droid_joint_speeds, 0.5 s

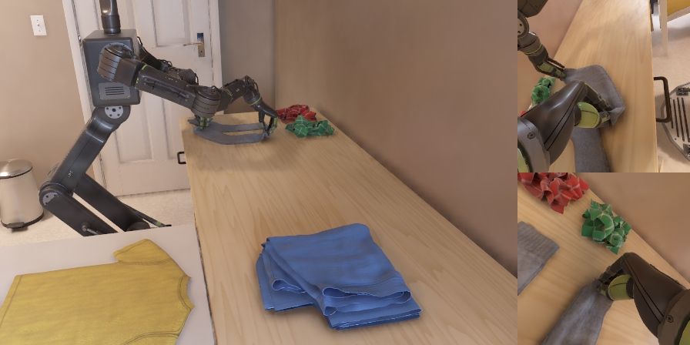R joints 65 17 -76 76 37 -72 62, 592 -39 813, -6 0 -100, 100 0 -6, 0, tips 14 40 125, 20 53 126, 4 50 127, -13 47 122, -28 49 109. L joints 38 52 -65 133 45 -61 18, 328 93 813, -1 0 -100, -56 83 1, 0, tips 14 -41 125, 22 -52 126, 3 -51 125, -12 -47 122, -27 -49 110. Torso joints 392. Base. Camera 227 -1776 1423, 17 90 -41, 98 -19 -2

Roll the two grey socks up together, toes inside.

[0.08, -0.09, 0.04, 0.05, 0.03, -0.17, 0.04, 1.00, 0.000, 0.000, 0.000, 0.000, 0.000, 0.000, 0.000, 0.000, 0.000, 0.000, 0.000, 0.000, 0.000, 0.000, 0.000, 0.08, 0.21, 0.11, 0.15, 0.24, -0.01, -0.03, 1.00, 0.000, 0.000, 0.000, 0.000, 0.000, 0.000, 0.000, 0.000, 0.000, 0.000, 0.000, 0.000, 0.000, 0.000, 0.000, 0.000, 0.000, 0.000, 0.000]
